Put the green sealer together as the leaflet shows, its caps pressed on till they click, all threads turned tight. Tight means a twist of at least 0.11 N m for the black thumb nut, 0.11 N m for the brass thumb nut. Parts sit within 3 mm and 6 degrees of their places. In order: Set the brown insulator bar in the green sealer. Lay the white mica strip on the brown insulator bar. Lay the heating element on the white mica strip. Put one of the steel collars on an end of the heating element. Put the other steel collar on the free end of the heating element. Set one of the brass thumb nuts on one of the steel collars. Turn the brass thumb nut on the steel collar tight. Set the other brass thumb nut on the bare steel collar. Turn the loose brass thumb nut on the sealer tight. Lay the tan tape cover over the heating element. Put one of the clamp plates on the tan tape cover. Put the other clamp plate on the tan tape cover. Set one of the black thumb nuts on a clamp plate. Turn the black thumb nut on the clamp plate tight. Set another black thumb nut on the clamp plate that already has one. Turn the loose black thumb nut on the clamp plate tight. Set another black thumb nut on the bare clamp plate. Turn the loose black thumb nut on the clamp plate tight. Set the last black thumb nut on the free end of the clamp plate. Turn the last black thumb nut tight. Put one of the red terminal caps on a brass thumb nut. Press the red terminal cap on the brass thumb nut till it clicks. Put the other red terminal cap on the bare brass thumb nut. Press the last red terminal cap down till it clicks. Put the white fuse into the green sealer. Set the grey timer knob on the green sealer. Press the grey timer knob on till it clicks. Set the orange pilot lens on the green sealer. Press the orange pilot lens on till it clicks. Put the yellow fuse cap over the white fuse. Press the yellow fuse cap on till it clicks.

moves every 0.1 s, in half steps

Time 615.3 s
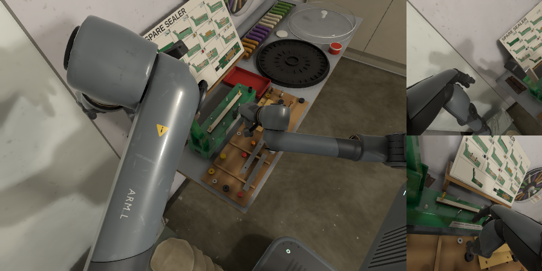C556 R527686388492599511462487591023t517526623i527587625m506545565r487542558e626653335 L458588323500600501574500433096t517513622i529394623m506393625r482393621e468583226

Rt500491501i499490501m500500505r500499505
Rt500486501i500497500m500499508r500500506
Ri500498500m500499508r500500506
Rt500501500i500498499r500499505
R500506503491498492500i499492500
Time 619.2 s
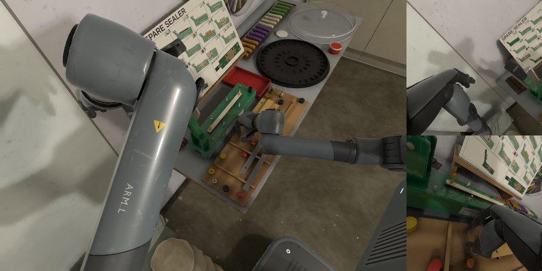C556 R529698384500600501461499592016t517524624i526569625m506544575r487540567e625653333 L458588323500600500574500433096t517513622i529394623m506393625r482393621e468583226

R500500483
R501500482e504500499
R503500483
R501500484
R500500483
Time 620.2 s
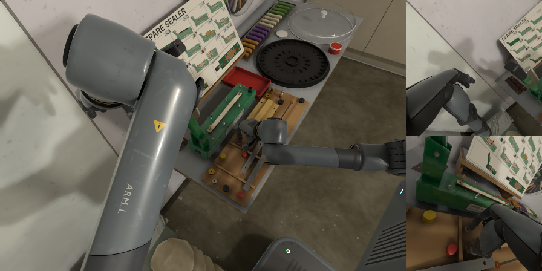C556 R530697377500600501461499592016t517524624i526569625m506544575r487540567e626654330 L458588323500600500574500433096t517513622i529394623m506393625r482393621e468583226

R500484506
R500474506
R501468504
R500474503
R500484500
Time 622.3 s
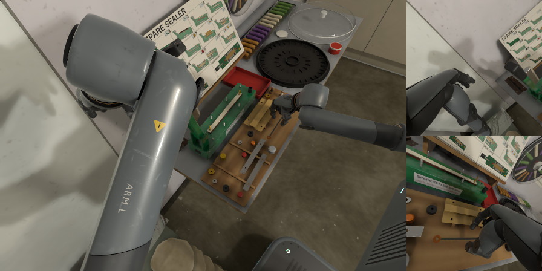C556 R566692398503600494461507592016t517524624i526569625m506544575r487540567e650646332 L458588323500600500574500433096t517513622i529394623m506393625r482393621e468583226

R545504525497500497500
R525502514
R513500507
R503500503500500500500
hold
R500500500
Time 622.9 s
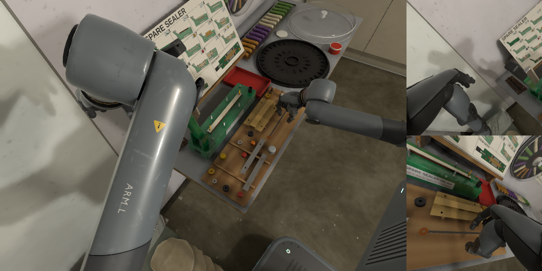C556 R571693401504600493461508592016t517524624i526569625m506544575r487540567e654644332 L458588323500600500574500433096t517513622i529394623m506393625r482393621e468583226

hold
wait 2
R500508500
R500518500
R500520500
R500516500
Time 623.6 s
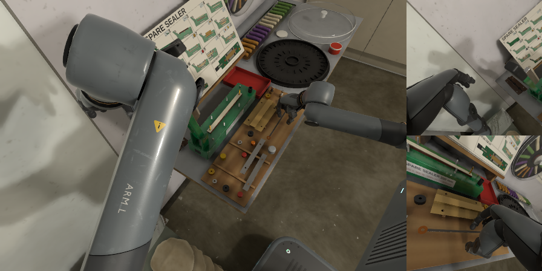C556 R571696401504600493461508592016t517524624i526569625m506544575r487540567e654645332 L458588323500600500574500433096t517513622i529394623m506393625r482393621e468583226

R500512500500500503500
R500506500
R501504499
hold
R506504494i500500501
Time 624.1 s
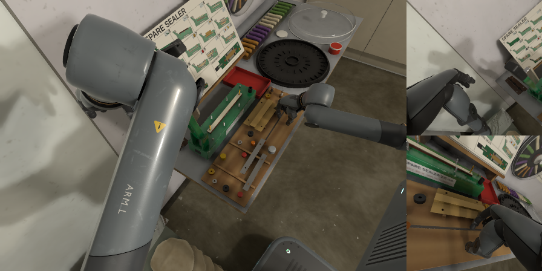C556 R571697401503600493461507592016t517524624i525569624m506544575r487540567e654645331 L458588323500600501574500433096t517513622i529394623m506393625r482393621e468583226

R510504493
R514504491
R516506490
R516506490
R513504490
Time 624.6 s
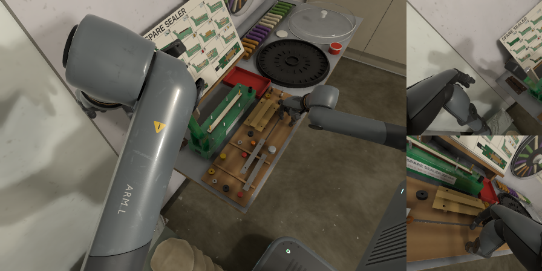C556 R574697399502600493461507592017t517524624i526570626m506544575r487540567e656644329 L458588323500600500574500433096t517513622i529394623m506393625r482393621e468583226

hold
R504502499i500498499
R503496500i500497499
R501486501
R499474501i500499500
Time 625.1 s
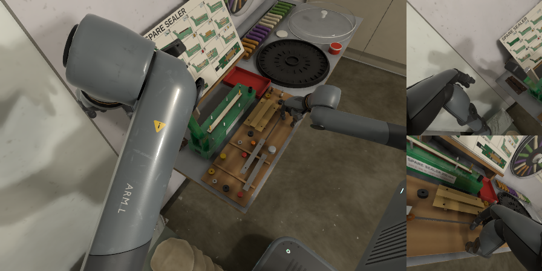C556 R575696399503600493461508592016t517524624i525568625m506544575r487540567e657644328 L458588323500600500574500433096t517513622i529394623m506393625r482393621e468583226

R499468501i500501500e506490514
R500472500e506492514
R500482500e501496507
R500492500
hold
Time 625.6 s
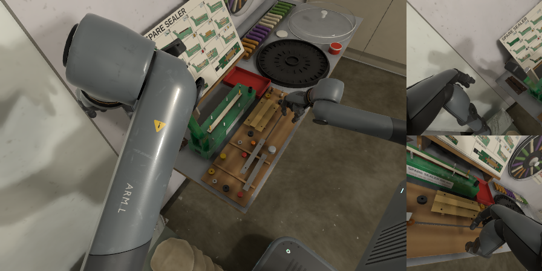C556 R575690399503600493461508592016t517524624i525569625m506544575r487540567e658642330 L458588323500600500574500433096t517513622i529394623m506393625r482393621e468583226

hold
hold
hold
R487504496
R475508492
R465510487500500497500
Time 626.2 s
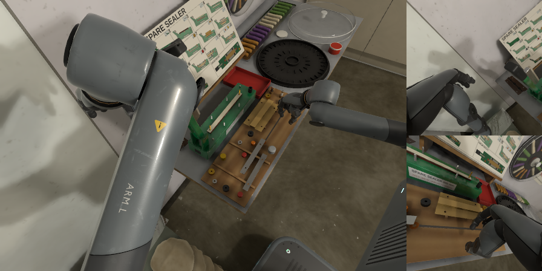C556 R571691398503600493461508592016t517524624i525569625m506544575r487540567e656643331 L458588323500600500574500433096t517513622i529394623m506393625r482393621e468583226

R460512486
R472510489
R487504496
hold
R500500500
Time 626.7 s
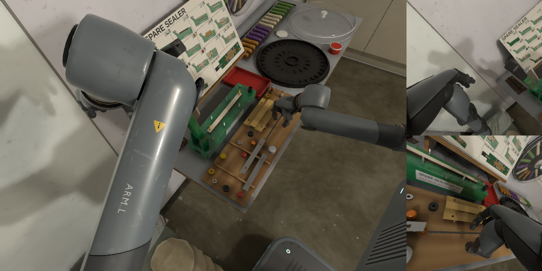C556 R566693396504600493461508592016t517524624i525569625m506544575r487540567e652646332 L458588323500600500574500433096t517513622i529394623m506393625r482393621e468583226

hold
R499500499
hold
hold
hold
R501508499
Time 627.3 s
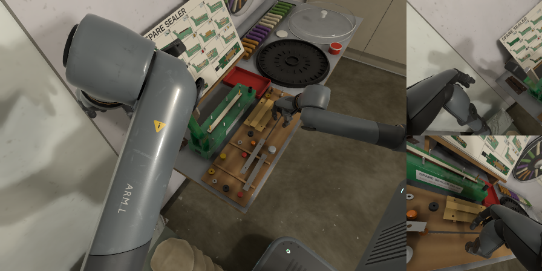C556 R566693396504600493461508592016t517524624i526569625m506544575r487540567e652646332 L458588323500600500574500433096t517513622i529394623m506393625r482393621e468583226

R501518499501498501500
R500520500
R500516500
R499510499
R500506500
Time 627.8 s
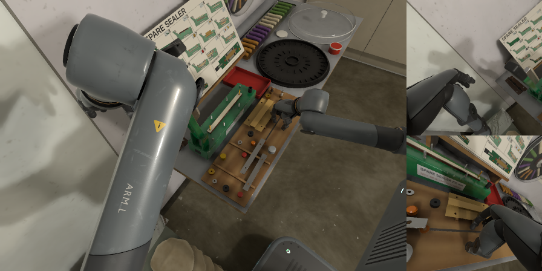C556 R566697396504600493460508591016t517524624i526569625m506544575r487540567e652646330 L458588323500600500574500433096t517513622i529394623m506393625r482393621e468583226

hold
R501500499
R504500496
R510500493
R513500493
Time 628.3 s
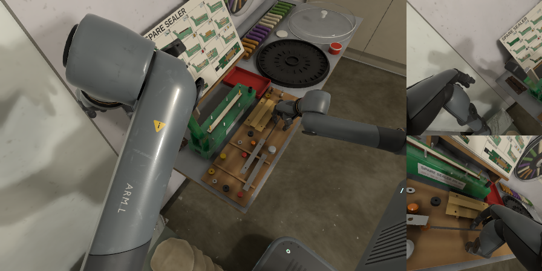C556 R567697395503600493460508591016t517524624i526569625m506544575r487540567e653646330 L458588323500600500574500433096t517513622i529394623m506393625r482393621e468583226

R511500491
R511500491
R511500491
R511500491
R510500493
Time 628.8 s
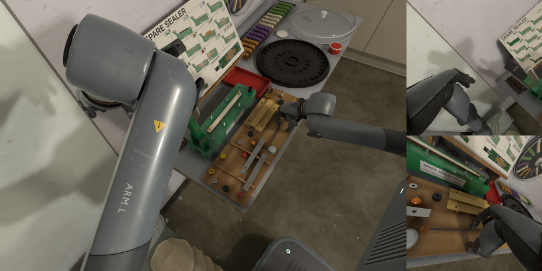C556 R570697392504600493460507591016t517524624i526569625m506544575r487540567e656645327 L458588323500600500574500433096t517513622i529394623m506393625r482393621e468583226

hold
R501500499
R500494500
R499484501
R497474503
